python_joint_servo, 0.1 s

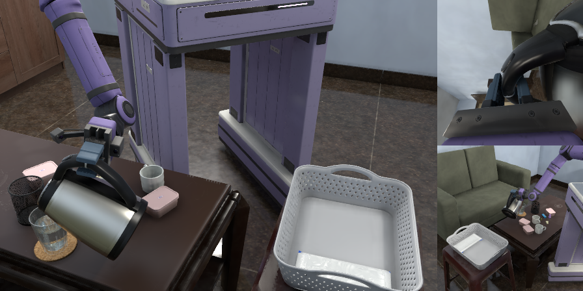R joints 85 93 33 97 133 67 49, 681 -576 729, 87 -50 -6, -14 -14 -98, 24. Camera 1428 -634 1213, -77 36 -53, 42 91 0
arm.servo_j([1.489, 1.632, 0.585, 1.694, 2.317, 1.163, 0.863])
arm.gripper.move(0.024)

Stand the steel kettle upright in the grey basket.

arm.servo_j([1.448, 1.591, 0.573, 1.749, 2.365, 1.197, 0.727])
arm.gripper.move(0.000)
